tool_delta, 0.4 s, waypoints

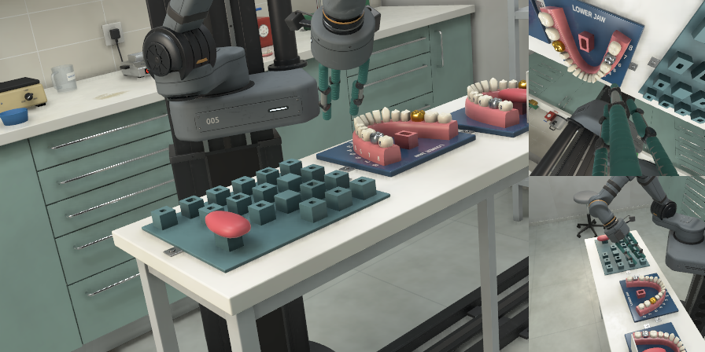R 92 295 1199, -6 81 59, 9 59 -80, 41. Base. Camera 390, -5 32 94, 99 14 0

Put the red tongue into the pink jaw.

R418578445475498499510 B500500500
